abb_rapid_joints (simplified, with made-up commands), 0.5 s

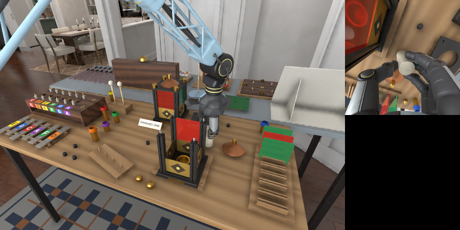R joints 13 45 -20 92 22 45 -58, 720 -329 82, 4 1 -100, 97 26 4, 33, tips 0 -22 174, 30 14 175, 0 35 179, -30 13 174. Torso joints 481. Base. Camera 99 -362 541, 81 25 -53, 27 -96 -4
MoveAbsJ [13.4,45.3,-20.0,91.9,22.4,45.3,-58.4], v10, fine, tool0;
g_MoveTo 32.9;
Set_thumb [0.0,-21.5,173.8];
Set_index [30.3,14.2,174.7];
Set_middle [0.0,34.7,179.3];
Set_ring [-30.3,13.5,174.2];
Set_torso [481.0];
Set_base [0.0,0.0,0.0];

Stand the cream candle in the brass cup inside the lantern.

MoveAbsJ [11.1,36.4,-23.5,88.7,18.5,57.1,-57.0], v300, fine, tool0;
g_MoveTo 18.5;
Set_thumb [0.0,-19.1,173.8];
Set_index [30.3,19.0,176.5];
Set_middle [0.0,17.5,175.6];
Set_ring [-30.3,18.8,176.5];
Set_base [0.1,0.0,0.0];
